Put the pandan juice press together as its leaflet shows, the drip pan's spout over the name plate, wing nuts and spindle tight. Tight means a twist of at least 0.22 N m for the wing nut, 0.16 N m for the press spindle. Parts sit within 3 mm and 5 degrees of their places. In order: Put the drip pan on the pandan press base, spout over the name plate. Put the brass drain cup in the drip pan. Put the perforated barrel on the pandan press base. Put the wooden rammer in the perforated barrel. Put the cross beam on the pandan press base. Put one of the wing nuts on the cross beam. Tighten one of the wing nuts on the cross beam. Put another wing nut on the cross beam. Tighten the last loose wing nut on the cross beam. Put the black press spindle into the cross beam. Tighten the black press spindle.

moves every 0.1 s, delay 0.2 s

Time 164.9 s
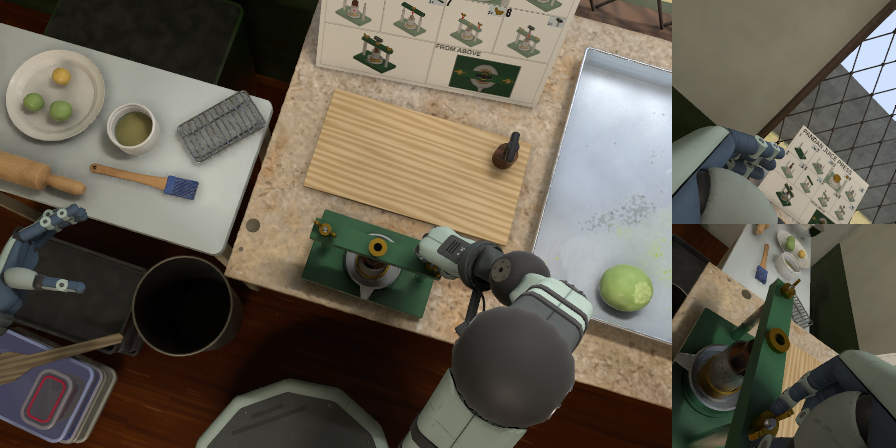C578 R537731286503600496432505573009t511525604i513555606m505536561r492534555e533624248 L421687283598495519519488402081t513510603i518411604m503411605r489410602e350662192

R501500499501521500500
R501500499501522500500
R501499499500522500500
R501500499500520500500
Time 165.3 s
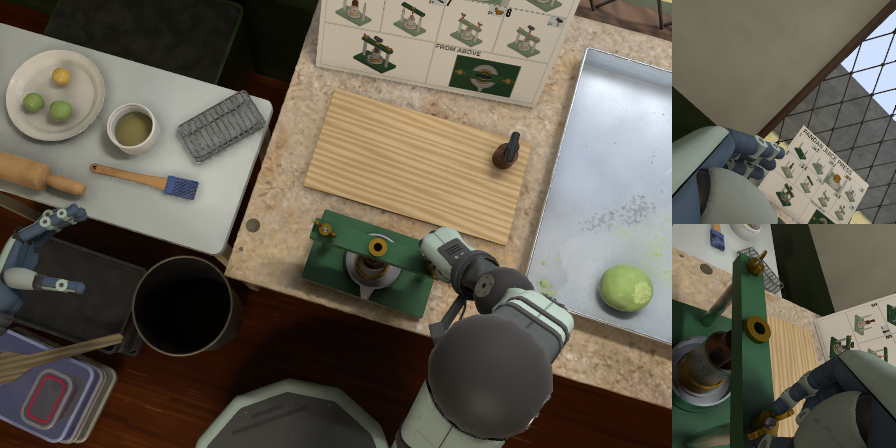C578 R536731286501600495458505590009t511525604i513555606m505536561r492534555e527622246 L421687283598495519519488402081t513510603i518411604m503411605r489410602e350662192

R501500499500513500500
hold
hold
hold
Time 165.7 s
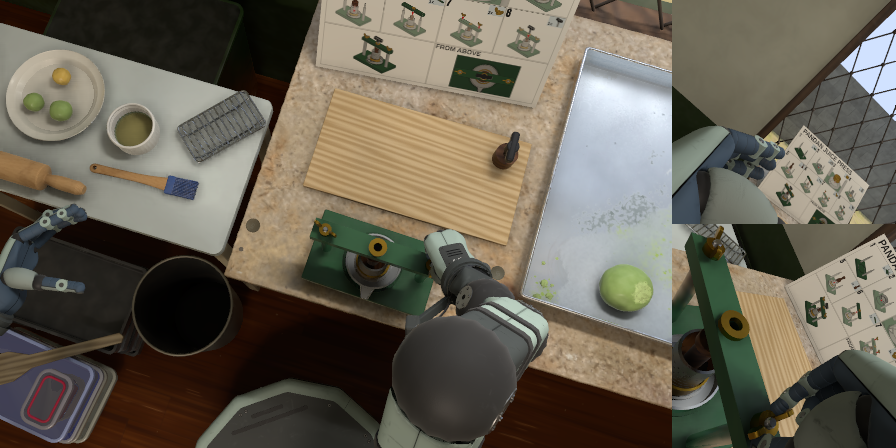C578 R536731287500600495480505598009t512525604i513555606m505536561r492534555e522621246 L421687283598495519519488402081t513510603i518411604m503411605r489410602e350662192

hold
R501496499500491500500t501500500
R501493499500483500500t501498500i500500499m500500501e507501501
R501489499500482500500t501495500i500503499e500501502
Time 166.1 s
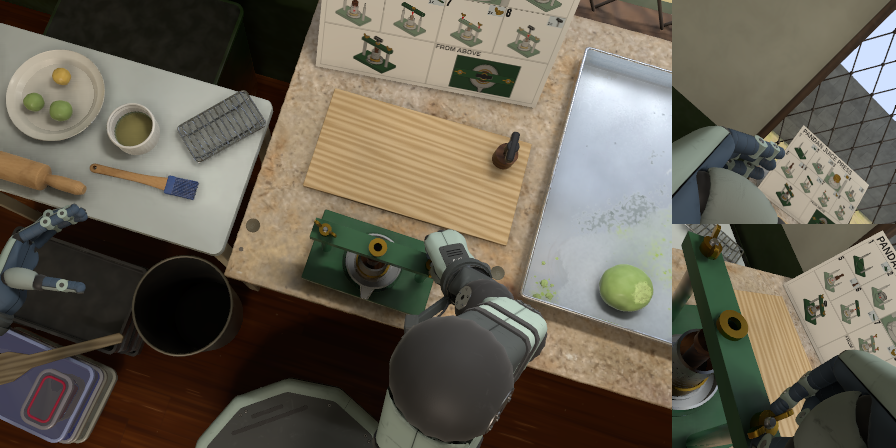C578 R536731286500600495480505598009t512525604i513555606m505536561r492534555e522621246 L421687283598495519519488402081t513510603i518411604m503411605r489410602e350662192

R500487499500482500500t500494500i500505500r500500501e499500500
R499490500500471500500t500495500i500505500m500500501e513502501
R499495499500459501500e524507507
R501499499499452501500
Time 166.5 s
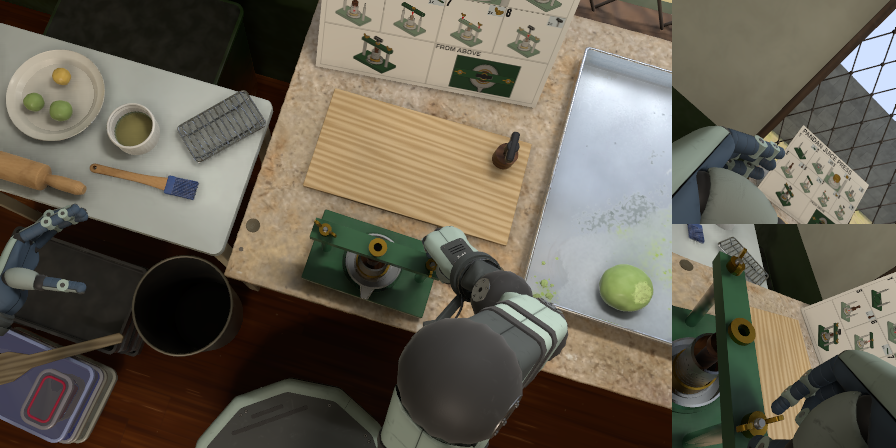C578 R537726286502600495452505588015t512520604i513558605m505536562r492534555e525621246 L421687283598495519519488402081t513510603i518411604m503411605r489410602e350662192

R501500499499450501500
R500500500499449501500
R499500499500449501500
R499500498500449501500
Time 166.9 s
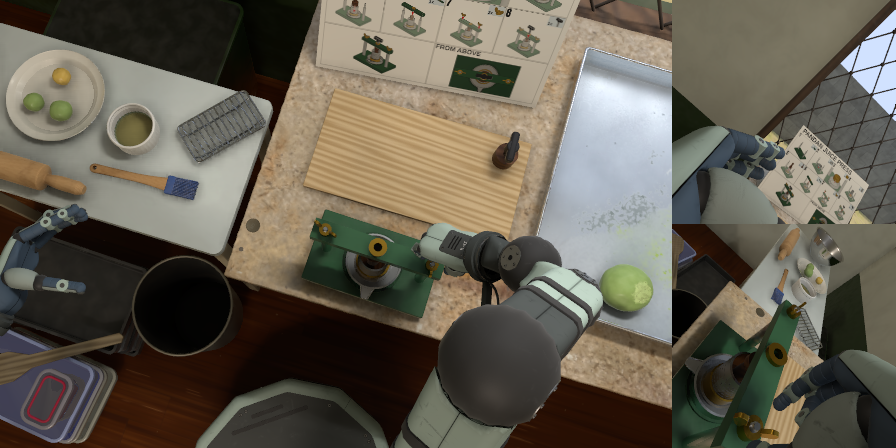C578 R537726286504600497411505545017t512519604i513560605m505536562r492534556e532625250 L422687283598495519519488402081t513510603i518411604m503411605r489410602e350662192

R499500498499450500500
R500500498499450500500
R500499498500449501500
R500499498500450501500
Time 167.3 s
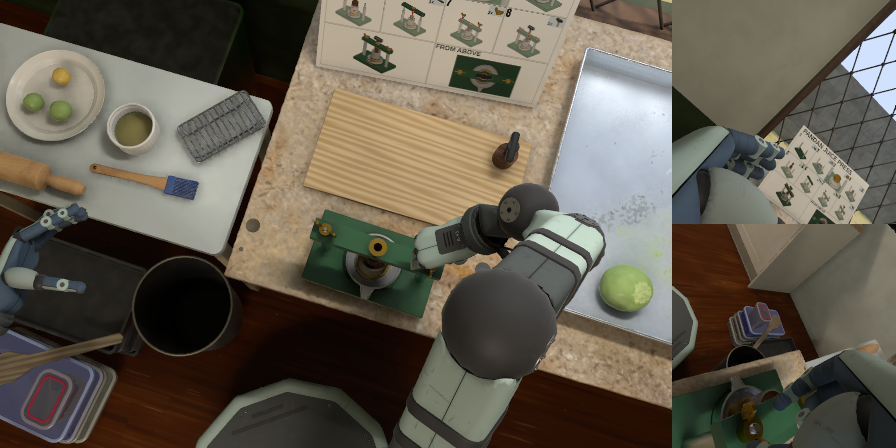C578 R537726286505600501406505465018t512519604i513561605m505536562r492534556e531633260 L421687283598495519519488402081t513510603i518411604m503411605r489410602e350662192

R500500499500450500500e465512514
R500500499500450500500
R500500498499449500500e444513506
R500500498499449500500
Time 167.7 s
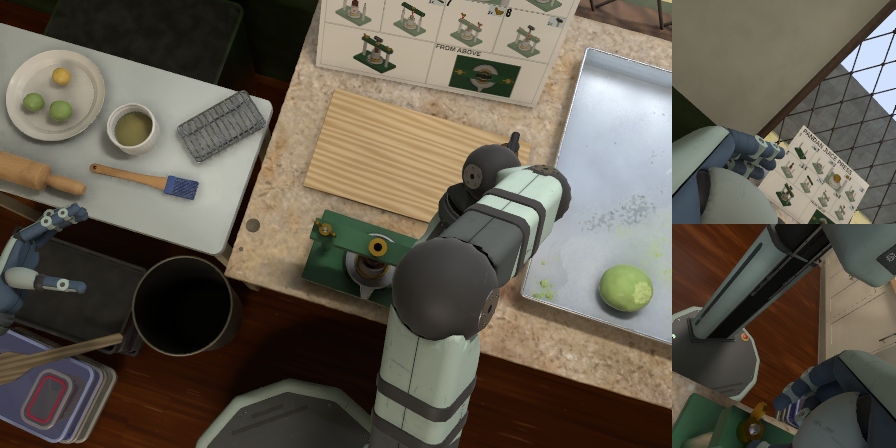C578 R537726287503600504453505412018t512519604i513561605m505536562r492534556e516638266 L421687283598495519519488402081t513510603i518411604m503411605r489410602e350662192

R500501498500452501500
R500504499500463501500e438543503
R500507499500477500500e457551508
R500510500e479540509
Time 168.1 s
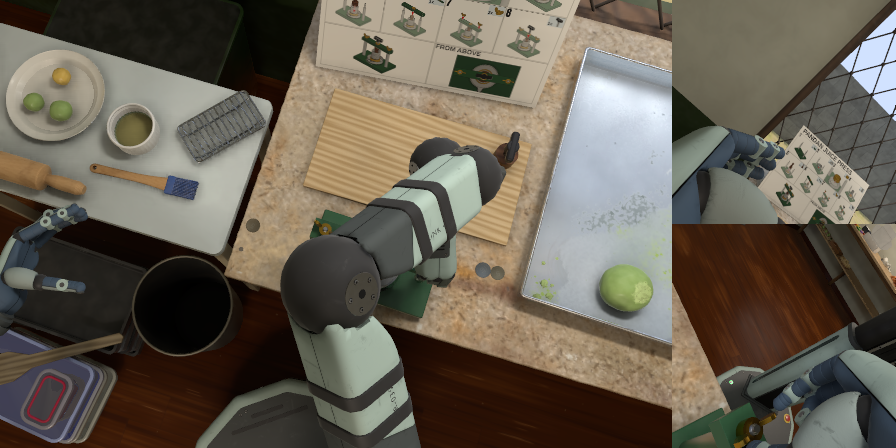C578 R537726286500600505514505401018t512519604i513561605m505536562r492534556e495645266 L421687283598495519519488402081t513510603i518411604m503411605r489410602e350662191

R501510500500498501500e494522506
R502506499
hold
hold
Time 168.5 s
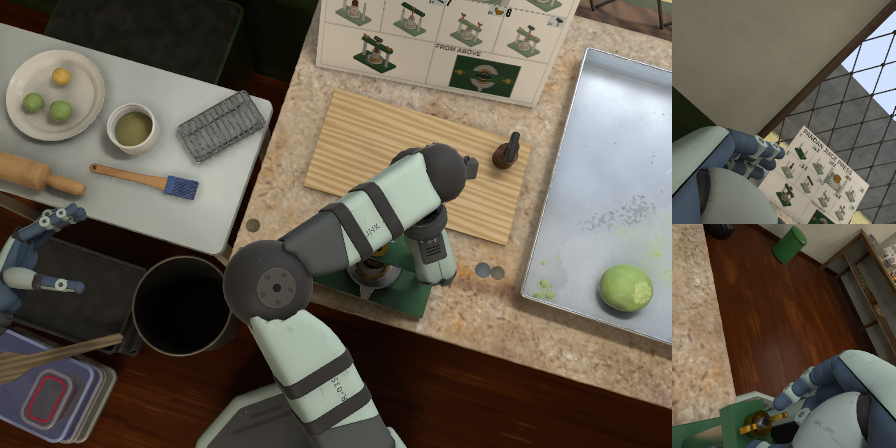C578 R536729287499600505534504406018t512519604i513561605m505536562r492534556e483661269 L421687283598495519519488402081t513510603i518411604m503411605r489410602e350662191

hold
R501501499500504500500t500501500
R502501498500507500500t500503500i500496500e510491502
R502501498500509500500t501510499i501491499m500500499r500500499
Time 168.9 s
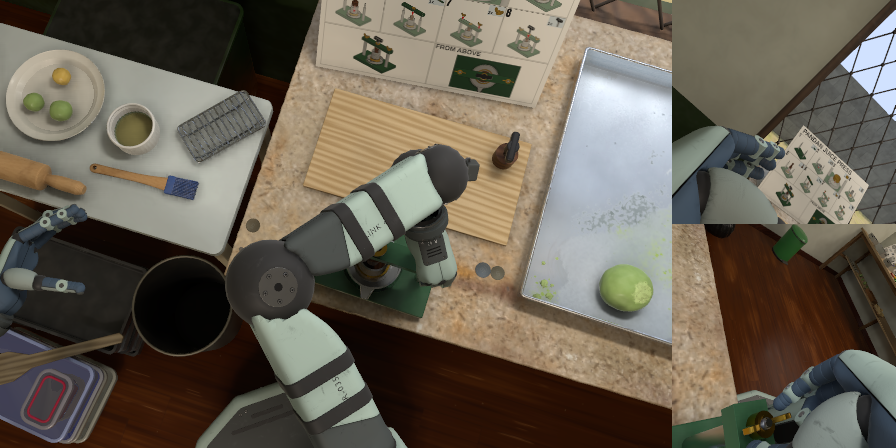C578 R536730286499600505533505406018t512519604i513561605m505536562r492534556e484661269 L421687283598495519519488402081t513510603i518411604m503411605r489410602e350662191

R502501498500511500500t500500501i500500501m500501500r500499500e515487502
R501501498500515500500t500500501i499500500m500501500e524480502
R501500498500519500500t500498500m500500501e532474501
R501500499500521499500e537472499
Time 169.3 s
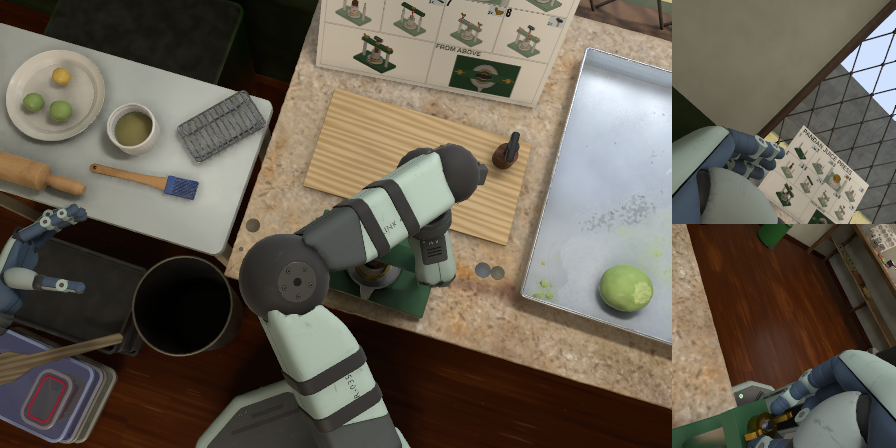C578 R537730286500600505522505402010t512523604i513555605m505536562r492534555e488657270 L421687283598495519519488402081t513510603i518411604m503411605r489410602e350662191

R501500499500522499500i500499500e538475498
R501499499501522500500t502501500
R501499499501522500500t502502500
R501499499500522500500t502509498i501493498m500500498r500501499
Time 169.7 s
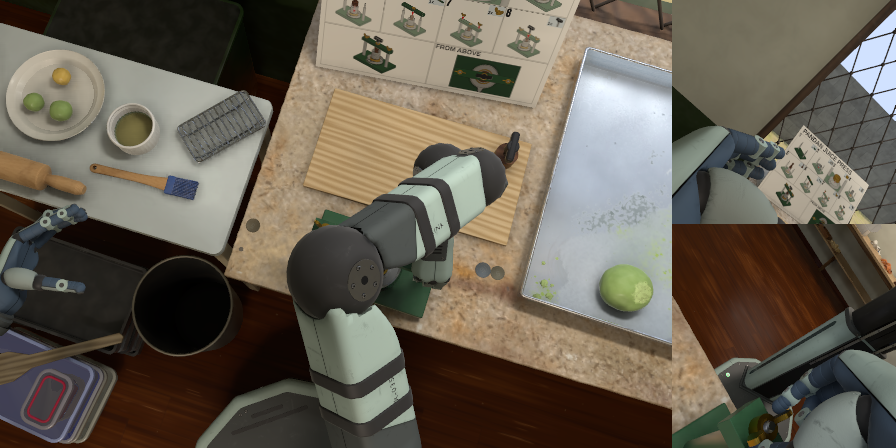C578 R537731286502600504489505401014t511521604i512558605m505537563r492533556e505645269 L421687283598495519519488402081t513510603i518411604m503411605r489410602e350662191

R501499499500522500500t503514496i502487496m500500497r500500497
R501500499500521500500t503514497
R501499498500521500500t503510498i501494499m500500497r500500497
R501499498500522500500t503507499i500496500m500500497r500500498
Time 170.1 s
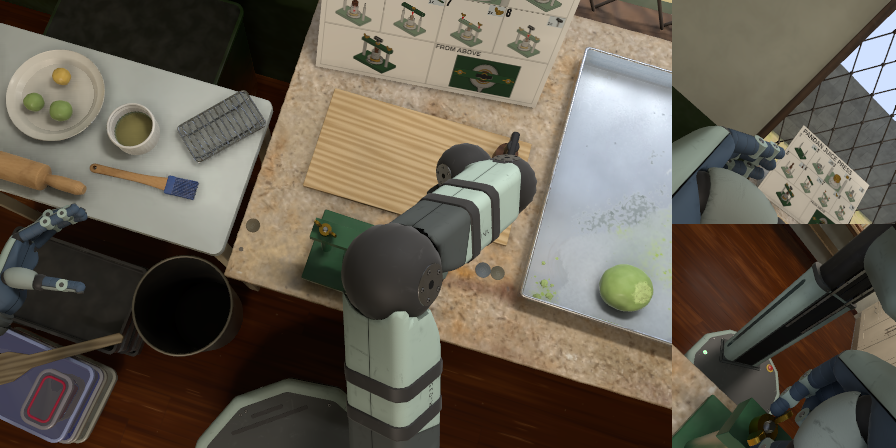C578 R537731286503600504462505408008t511524604i513553604m505537561r492534555e514642269 L421687283598495519519488402081t513510603i518411604m503411605r489410602e350662192

R501500498501522500500t503504499i500499500r500500498
R501500498501522500500t503502500i499500500m500500497r500500498
R501499498500522500500t503501500i500501500r500501498
R501500498500522499500t503500500i500501500m500500499r500501499
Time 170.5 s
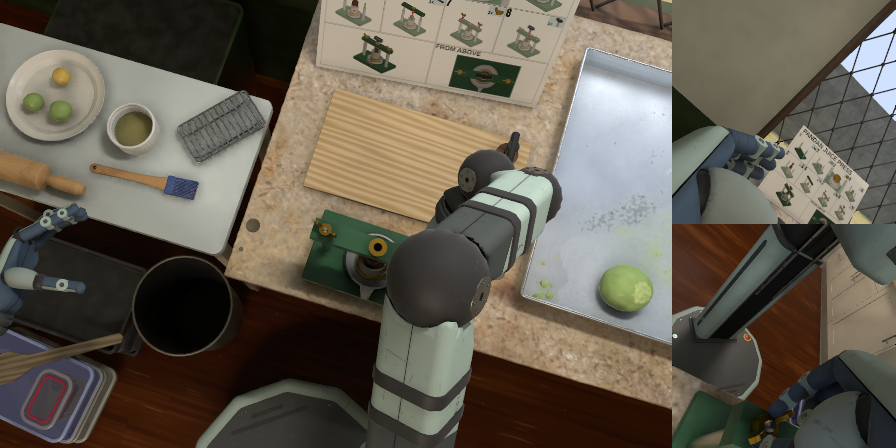C578 R537731286504600503433505426008t510525604i513553604m506537558r492534551e525638266 L421687283598495519519488402081t513510603i518411604m503411605r489410602e350662191

R501500498500522499500t503502500m500500501r500501501
R501499498500522500500m500500502r500500502
R501499498501522500500t503501500m500500503r500500502
R501499498501522500500t503499500i499501500r500500502
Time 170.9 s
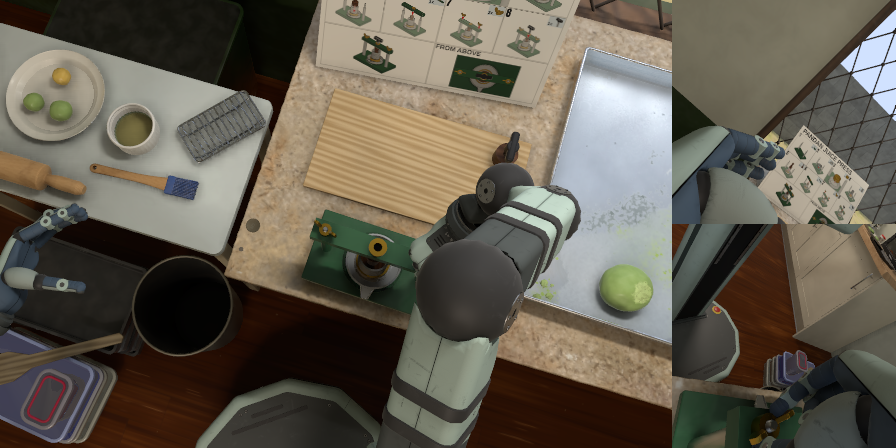C578 R537731286505600501415505447009t510524604i513554605m506537556r492534550e530637263 L421687283598495519519488402081t513510603i518411604m503411605r489410602e350662192

R501499498500522499500m500500502
R501499498500522499500m500500502r500500502
R501499498501520499500i500501501
R501499498501513500500
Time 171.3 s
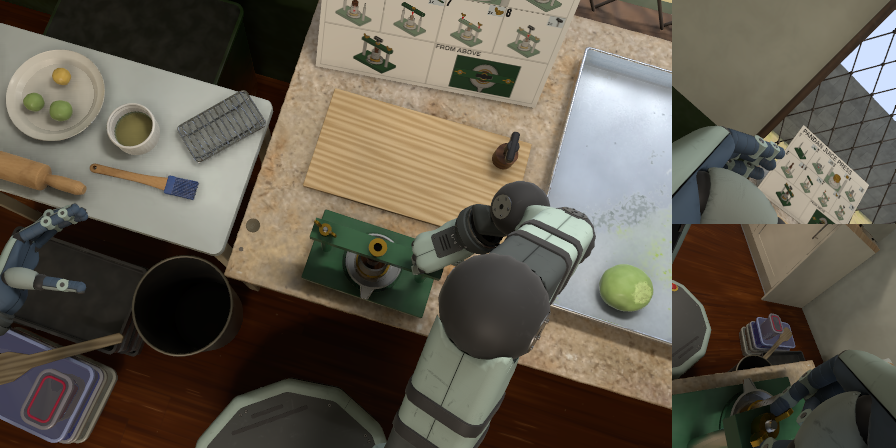C578 R537731286505600499402505480009t508524604i513555605m506536559r492535553e534633259 L421687283598495519519488402081t513510603i518411604m503411605r489410602e350662192

Rt505499501
hold
Ri499501500
R501500498500501499500m500500501
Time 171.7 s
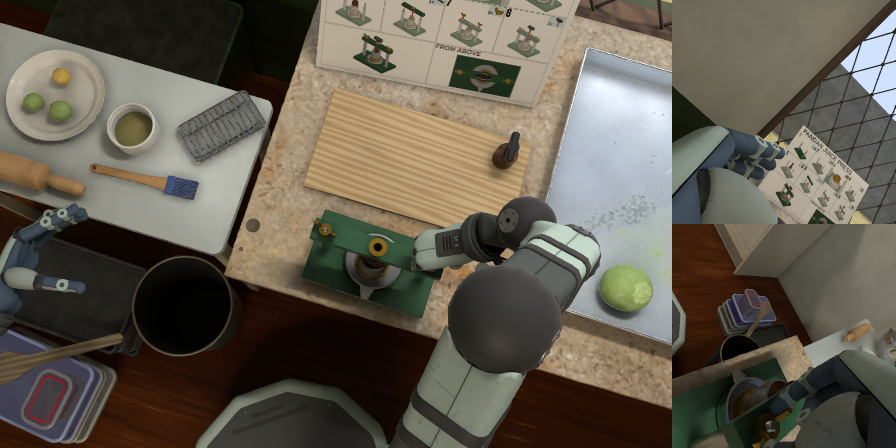C578 R537731286504600499400504495010t507524604i514555605m506536560r492534554e535632258 L421687283598495519519488402081t513510603i518411604m503411605r489410602e350662192

R501500499500505499500
R501500499500510500500
R501499499501512500500
R501499498501512500500
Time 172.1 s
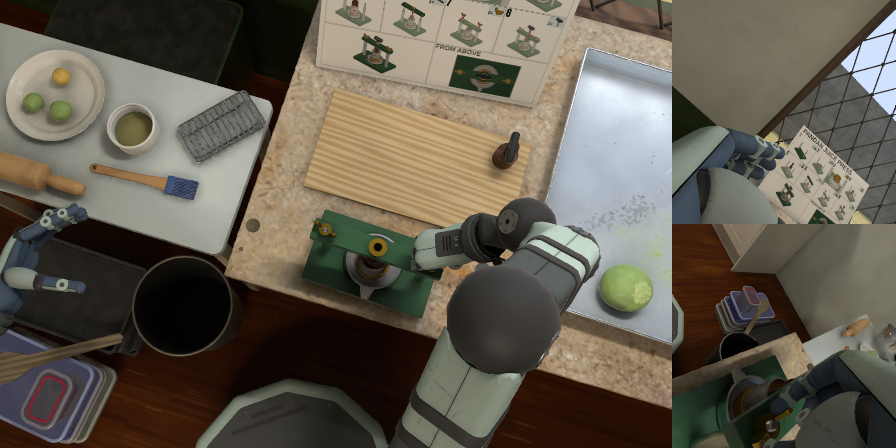C578 R537731286505600498400505501010t507524604i513555605m506536561r492534554e535631257 L421687283598495519519488402081t513510603i518411604m503411605r489410602e350662192

R501500499
R501500499500503500500
hold
hold
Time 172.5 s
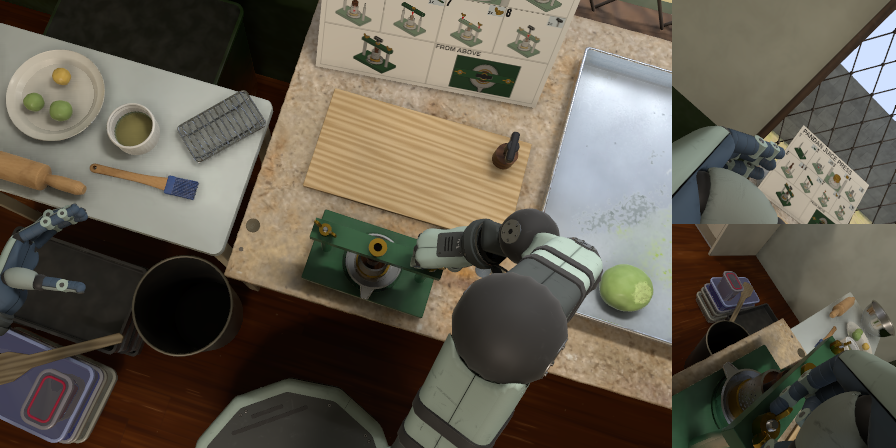C578 R537731286504600498401505511010t507524604i513556605m506536561r492534554e536631256 L421687283598495519519488402081t513510603i518411604m503411605r489410602e350662192

R501499499500504499500
R501499499500507499500
R501500499501508500500
R501500499501507500500
R501499499500505500500
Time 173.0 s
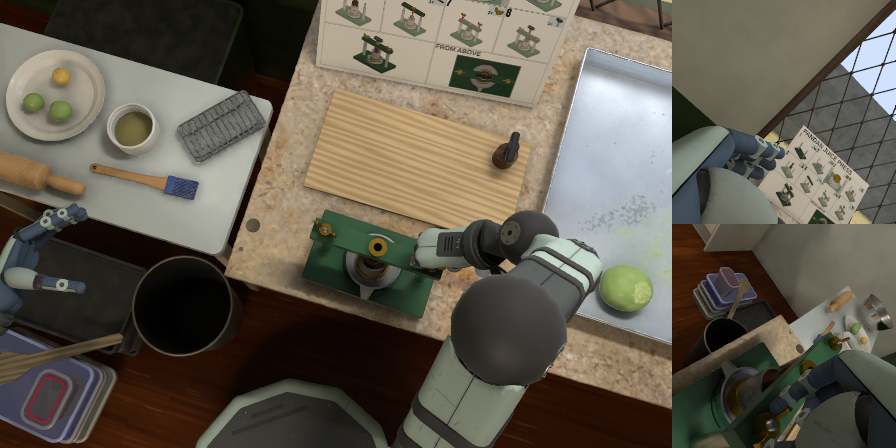C578 R537731286505600498402505517010t507524604i514556605m506536561r492534554e535630255 L421687283598495519519488402081t513510603i518411604m503411605r489410602e350662192

hold
hold
R501500499501502500500
R501500499501504500500
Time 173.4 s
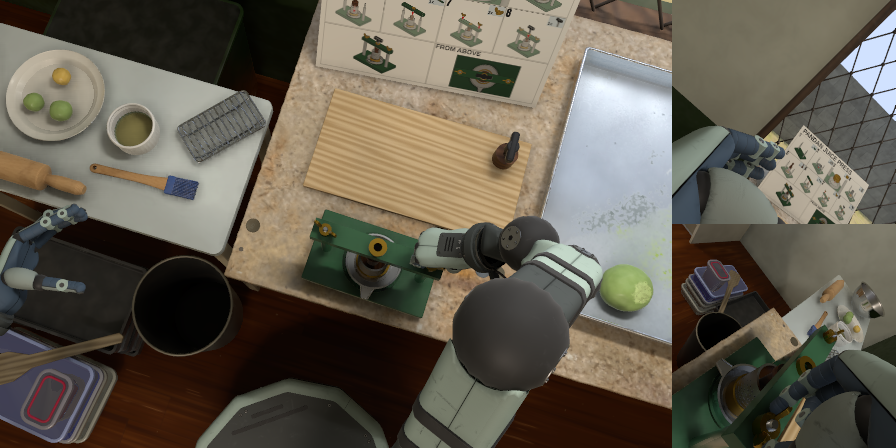C578 R537731286504600497403505522009t506524604i514556605m506536561r492534554e535629255 L421687283598495519519488402081t513510603i518411604m503411605r489410602e350662192

R502499499500505500500
R502499499500504500500
R501500499
hold
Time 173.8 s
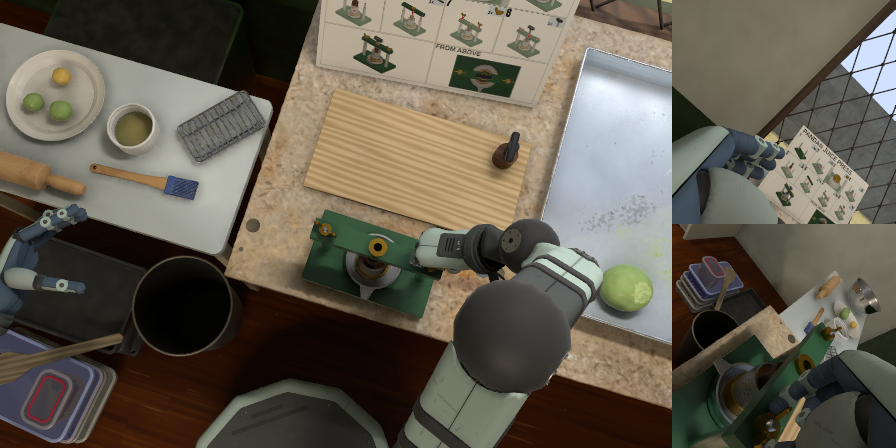C578 R537731286504600498404505526009t506524604i514556605m506536561r492534554e536629254 L421687283598495519519488402081t513510603i518411604m503411605r489410602e350662192

hold
R501500499500505499500
R501500499500509499500
R501499499500511500500
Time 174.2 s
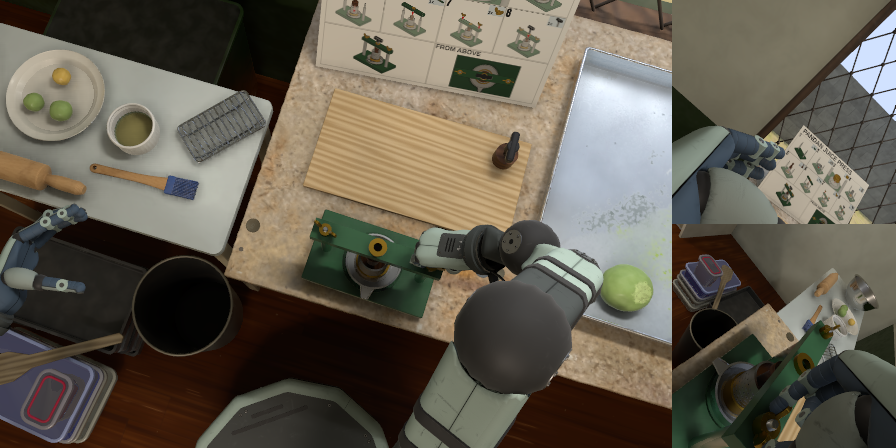C578 R537731286504600498404505528009t506524604i514556605m506536561r492534554e535629254 L421687283598495519519488402081t513510603i518411604m503411605r489410602e350662192

R502499499501510500500
R502500499501507500500
hold
hold
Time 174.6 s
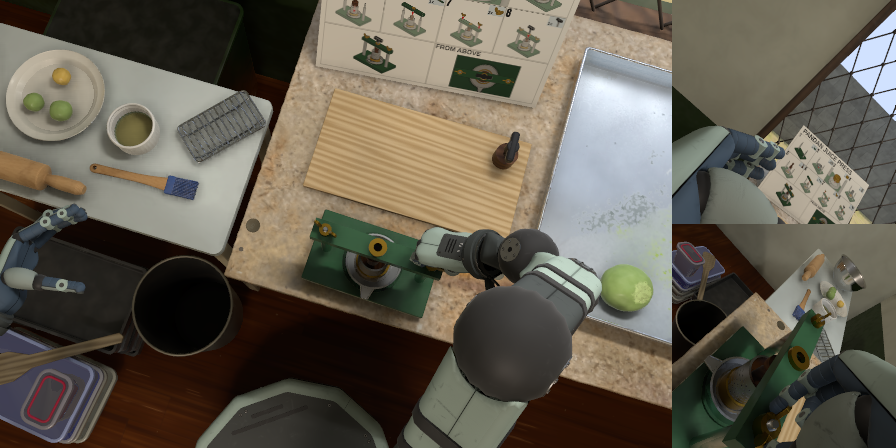C578 R537731286504600497408505539009t505525604i514556605m506536561r492534554e535628252 L421687283598495519519488402081t513510603i518411604m503411605r489410602e350662192

hold
Re506498494
Re514496487
Rt508500501i499499500e519495483
Rt508498501i499500500e521496483
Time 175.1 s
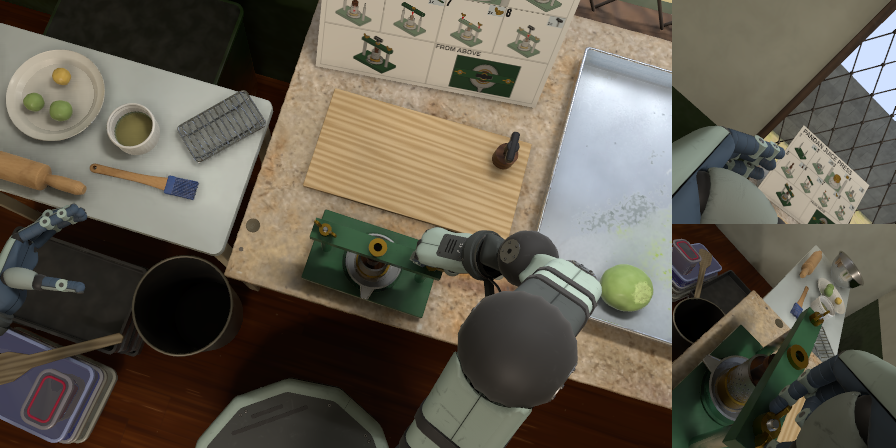C578 R536731286504600497408505540009t505525604i514556605m506536561r492534554e538627250 L421687283598495519519488402081t513510603i518411604m503411605r489410602e350662192

R502499499500500499500t508497501i499501500r500499501e521497484
R502498499500494499500t507490502i498507501e516500489
R502498499500487500500t507480501i498517500m500500501
R501498499500480500500t506476501i498521500r500500501
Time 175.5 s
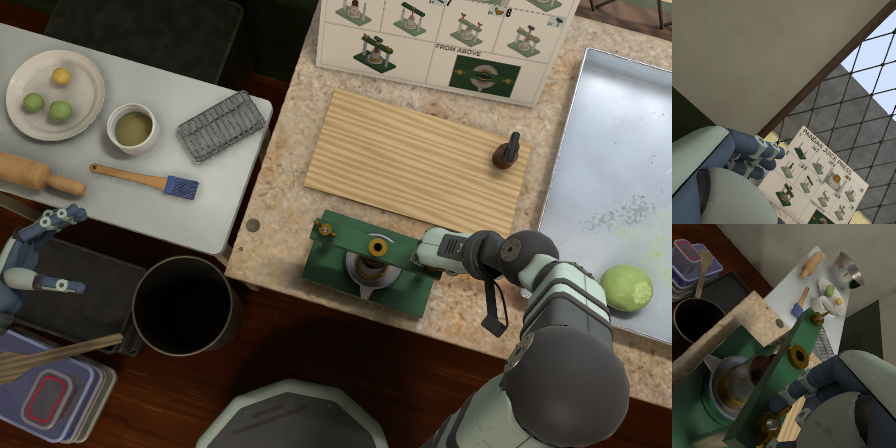C578 R537731286504600497407505537011t506524604i514557606m506536561r492534555e546626244 L421687283598495519519488402081t513510603i518411604m503411605r489410602e350662192

R499496500500476500500t505480499i499521498
R498491500500480500500t502490499i500511498
R499487499499490500500i500503499
R498483498498501501500
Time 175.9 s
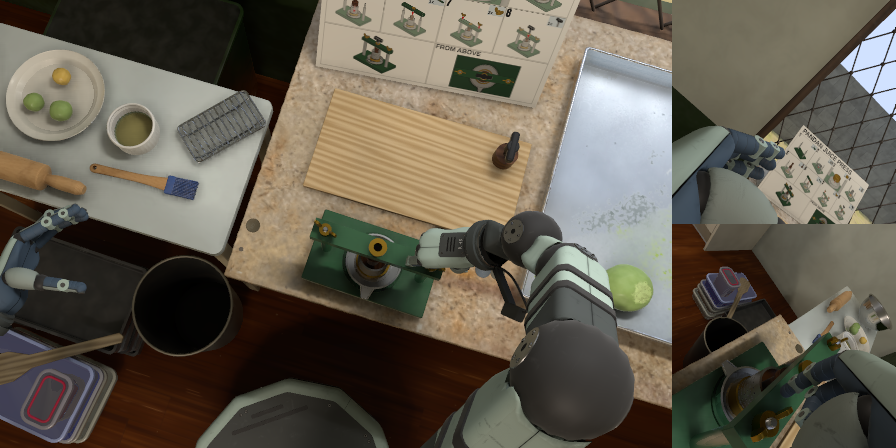C578 R537729286505600499401505511044t512501605i513578605m506536562r492534555e546627246 L422687283598496519519488402081t513510603i518411604m503411605r489410602e350662192

R497482499497510501500i500499501
R494486500494520500500
R492491501491528500500
R490495502488532500500
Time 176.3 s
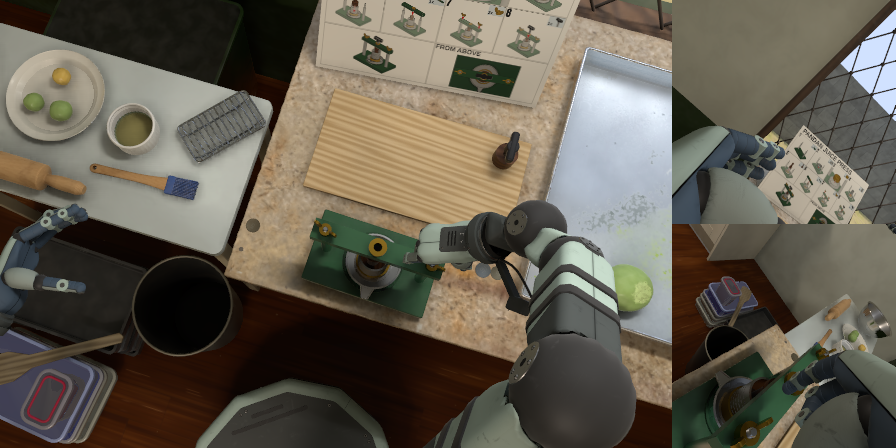C578 R536723286504600495401505515046t513499604i513580605m506536562r492534555e545625243 L421687283598495519519488402081t513510603i518411604m503411605r489410602e350662192

R491497501487532500500
R491498500486532500500
R490498500485532500500
R490498500485531499500
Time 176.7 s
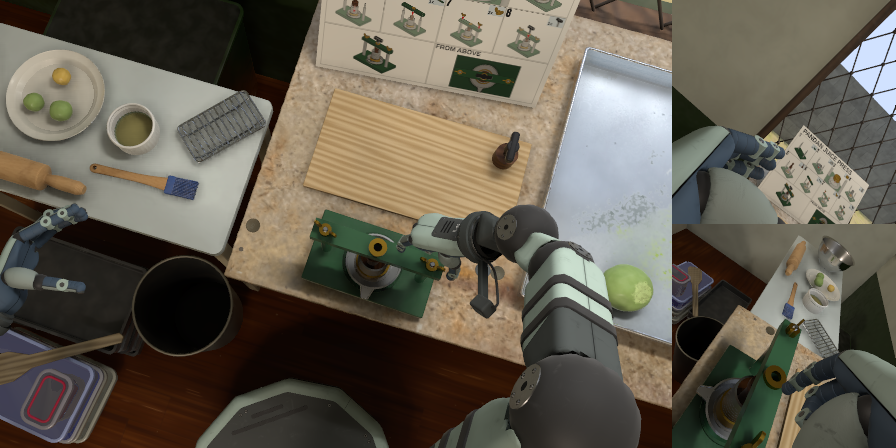C578 R531721286496596474421513560046t513499604i513579606m506536562r492534555e544622238 L421687283598495519519488402081t513510603i518411604m503411605r489410602e350662192

R491499500485531497500
R491499500485531496500
R490499500485531495500
R490500499486531494500
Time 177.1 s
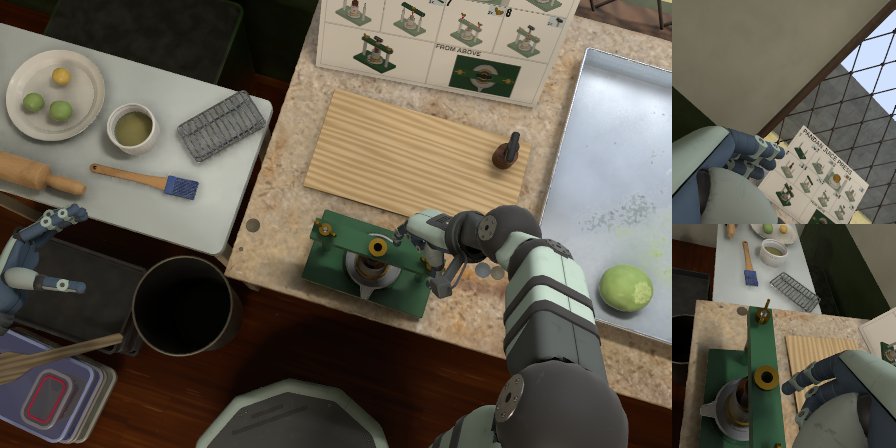C578 R527720286483589458454531583046t513499604i513579606m506536562r492534555e540620238 L421687283598495519519488402081t513510603i518411604m503411605r489410602e350662192

R491500498487532493500
R491501497488532491500
R490501497490532490500
R490501497492531488500
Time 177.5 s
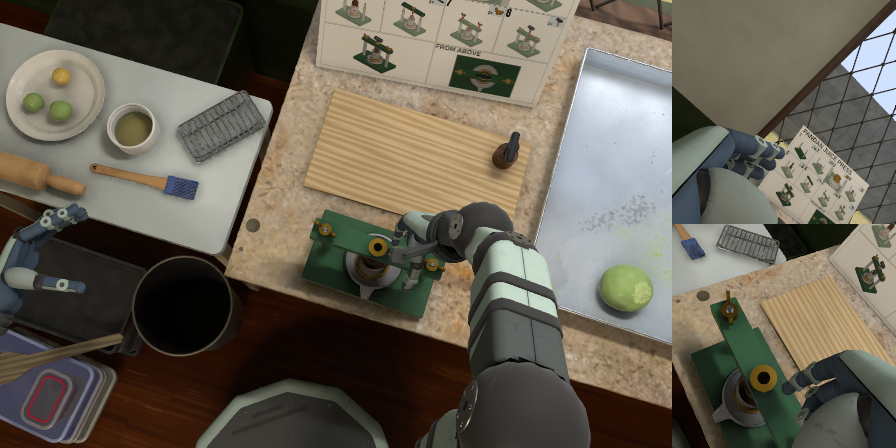C578 R523720286471583451492549587046t513499604i513579606m506536562r492534555e533619238 L421687283598495519519488402081t513510603i518411604m503411605r489410602e350662192

R489501496494531487500
R489502495497531485500
R490503494500531484500
R491503494504530483500
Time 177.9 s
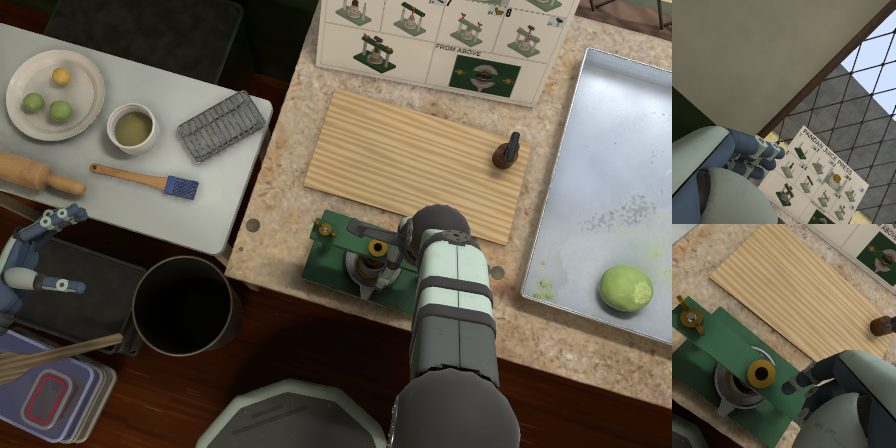C578 R517721285464584458544554571046t513499604i513579606m506536562r492534555e516616235 L421687283598495519519488402081t513510603i518411604m503411605r489410602e350662192

R491504494507529483500
R491506493510529483500e460506491
R492507493512528483500e471507495
R494508493514527484500e479507500
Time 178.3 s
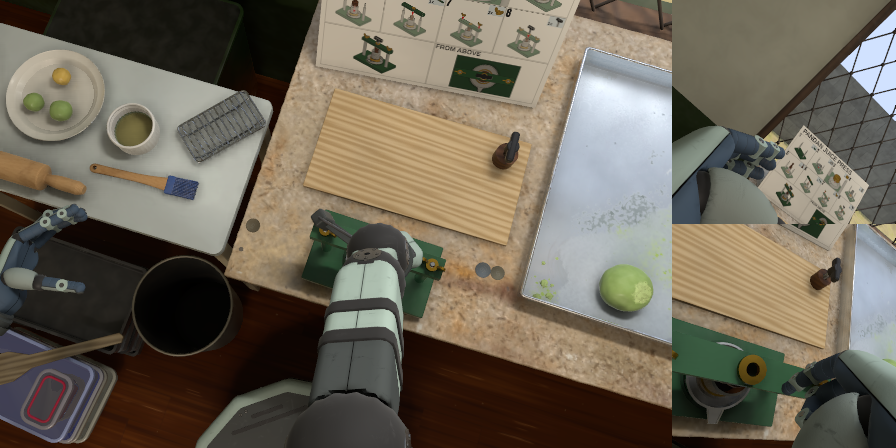C578 R513723283472594479581534548046t513499604i513579606m506536562r492534555e499617231 L421687283598495519519488402081t513510603i518411604m503411605r489410602e350662192

R496509493516526484500e483510507
R497510494518526484500e483513515
R497510494520525485500e482516522
R497510495521524487500e482520527
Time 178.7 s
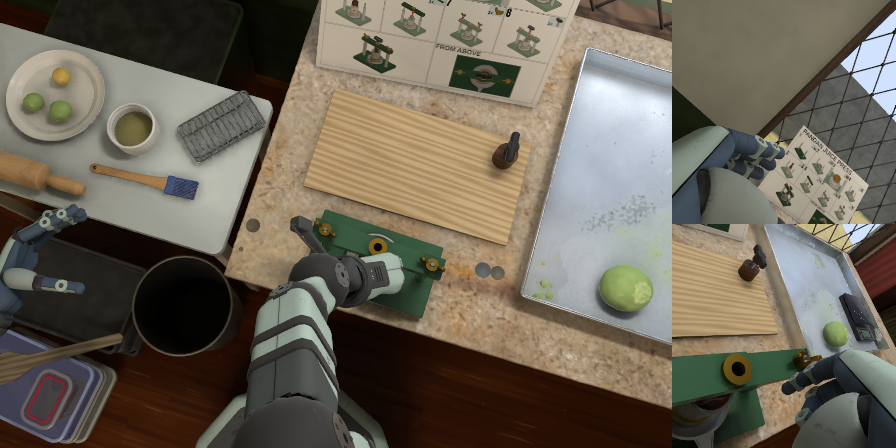C578 R511727282490599504597509521046t513499604i513579606m506536562r492534555e493620231 L421687283598495519519488402081t513510603i518411604m503411605r489410602e350662192

R499513495523522490500e485524531
R501517496526516494500e488529535
R504522497529510498500e487535537
R506527499529505501500e483544537
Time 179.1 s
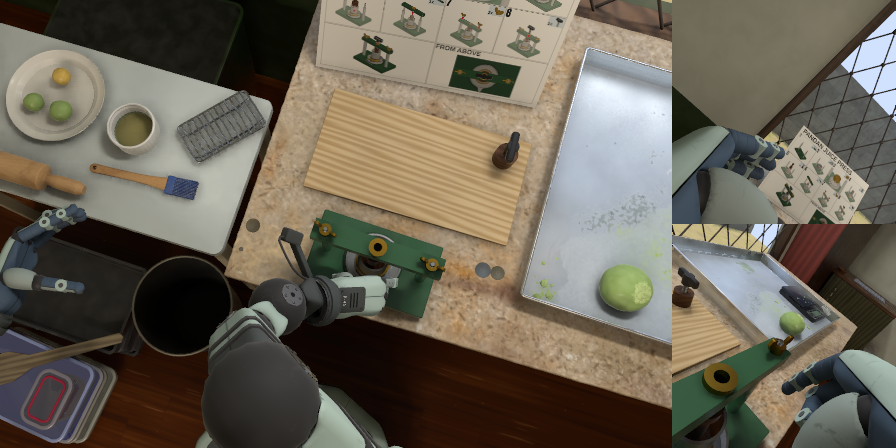C578 R511733281514591538598491484046t513499604i513579606m506536562r492534555e485630245 L421687283598495519519488402081t513510603i518411604m503411605r489410602e350662192

R506528501526501503500e480549532
R504523503518499503500e485541523
R503515502510500502500e491528514
R503507501504500501500
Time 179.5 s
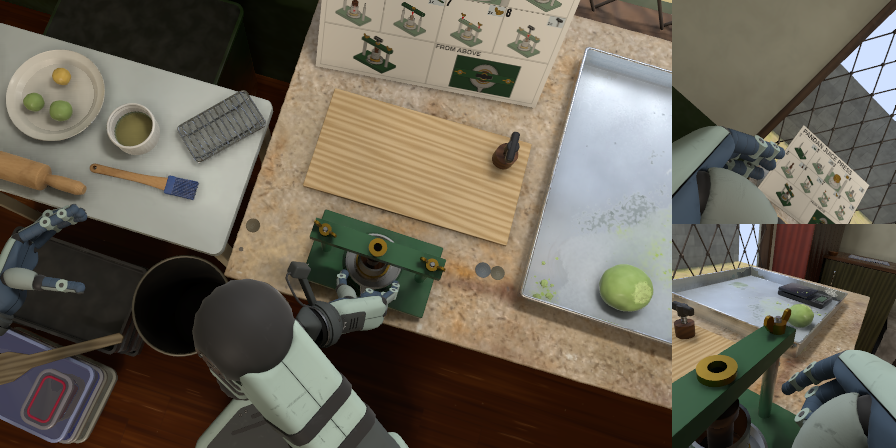C578 R513743282515573566598500478046t513499604i513579606m506536562r492534555e478648258 L421687283598495519519488402081t513510603i518411604m503411605r489410602e350662192

hold
hold
hold
hold
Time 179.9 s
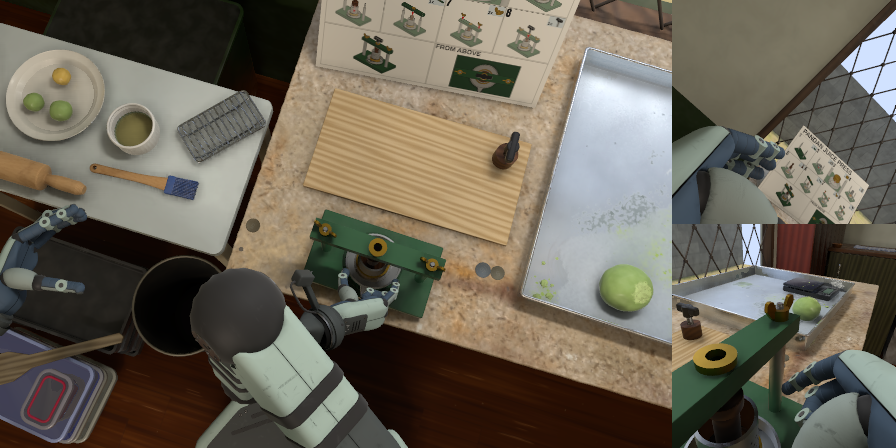C578 R513745283515571569598501478046t513499604i513579606m506536562r492534555e477652260 L421687283598495519519488402081t513510603i518411604m503411605r489410602e350662192

Rt500499501i501502500m499500506
Rt500495500i504506500m499505522
Rt500492499i506508499m499526538
Rt500492499i506507499m501547536
Rm504546523
Rm500531506
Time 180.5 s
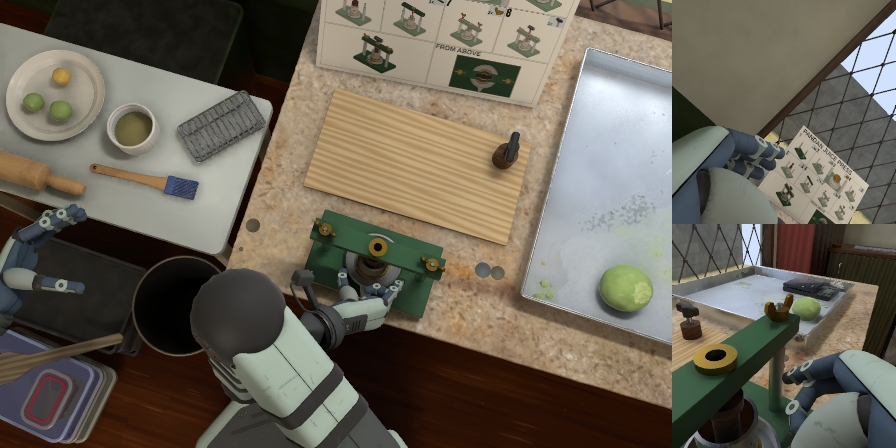C578 R514745283515571569598501478060t513494604i519588605m505545591r492534555e477651260 L421687283598495519519488402081t513510603i518411604m503411605r489410602e350662192

Rm499515500
hold
Rm499504500
hold
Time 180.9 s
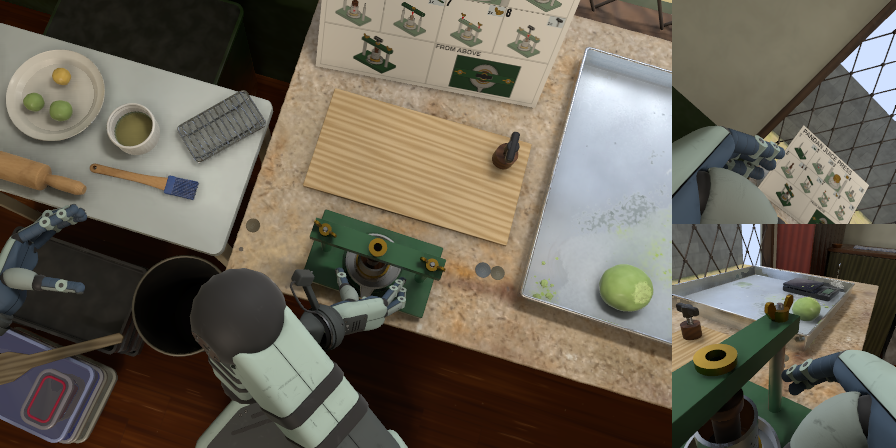C578 R514745283515571569598501478081t513490603i520589604m506587605r492534555e477651260 L421687283598495519519488402081t513510603i518411604m503411605r489410602e350662192

R501501500t500506501i500498501m500497500
R501503503t500509501i500495501m500494500e503506505
R502506505m500490500e506510510
R503509507t500505500i500495500m500495500e507513512
R504511508i500496500m500495500e507514512
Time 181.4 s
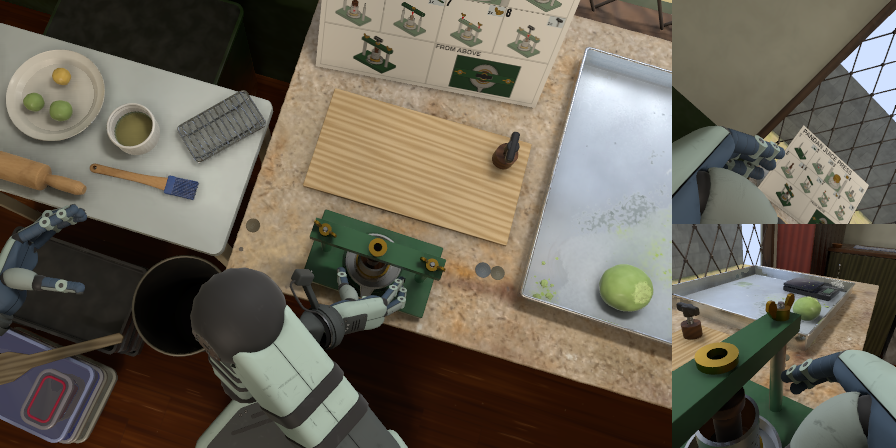C578 R513746284515571569598501478076t513496604i520585605m505585605r492534555e478653262 L421687283598495519519488402081t513510603i518411604m503411605r489410602e350662192

R504511508m501500500e504514509
R503511508i500499500m500499500e501513506
R502511509i500498500m500499500e502512506
R503511508
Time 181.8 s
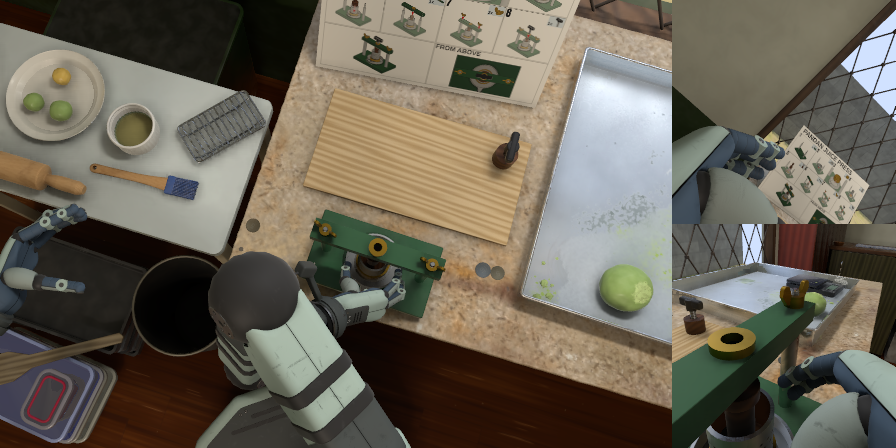C578 R515750287515571569598501478068t513500604i520581605m505580605r492534555e480657265 L421687283598495519519488402081t513510603i518411604m503411605r489410602e350662192

R503509508501500500500
R503508506
R502506505
R502504503
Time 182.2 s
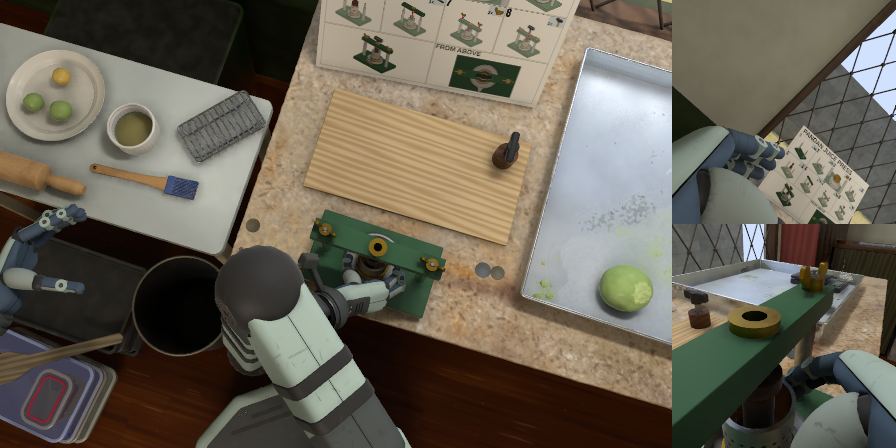C578 R515754291515571569598501478067t513499604i519579605m505579605r492534555e481662267 L421687283598495519519488402081t513510603i518411604m503411605r489410602e350662191

hold
hold
Rt500502500
Rt500505500i500497500m500496500
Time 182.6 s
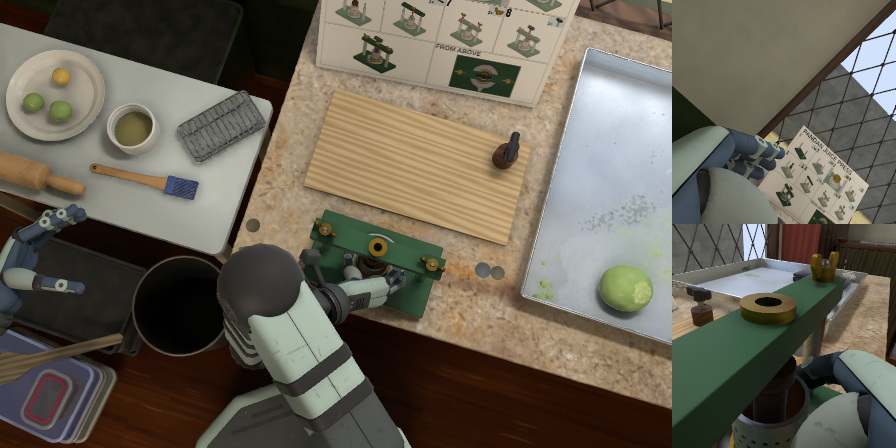C578 R516756292515570570598501478066t513500604i519579605m505579605r492534555e481664268 L421687283598495519519488402081t513510603i518411604m503411605r489410602e350662191

Rt500506500i500496500m500495500
Rt500506500i500496500m500495500
Rt499506500i500496500m500495500
Rt499505500i500496500m500495500
Rt500505500i501496500m500495500
Rt500505500i501496500m500495500
